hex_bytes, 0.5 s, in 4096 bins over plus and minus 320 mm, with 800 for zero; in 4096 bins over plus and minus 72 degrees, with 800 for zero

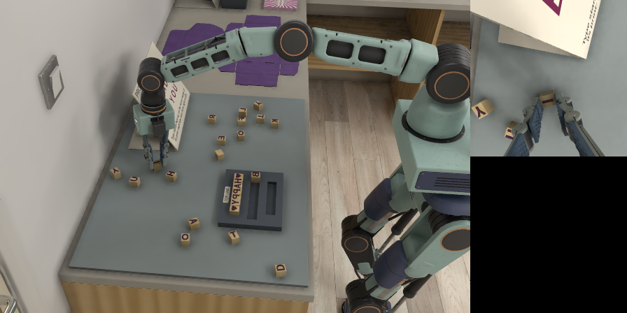R -211 949 1080, -5 100 2, 92 4 39, 23. Base. Camera 1793, 1 65 76, 100 -1 0

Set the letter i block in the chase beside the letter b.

7CD83970F7FF805839E59800800800
